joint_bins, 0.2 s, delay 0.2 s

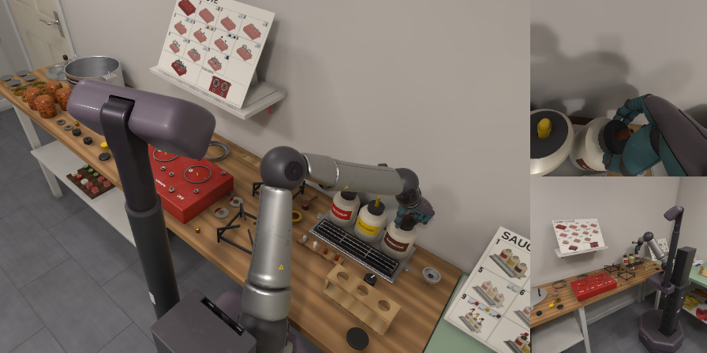R joints -31 38 -59 90 42 37 -12, 628 -102 136, -2 2 -100, 90 -44 -2, 46, tips 15 16 124, 24 77 125, 6 78 125, -10 43 56, -22 42 51. Torso joints 615. Base. Camera -252 -216 942, 61 46 -65, 64 -77 5

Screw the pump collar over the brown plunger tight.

129 142 119 116 123 151 166 82 127 123 129 128 130 128 128 130 129 128 128 128 128 128 128 128 128 128 128
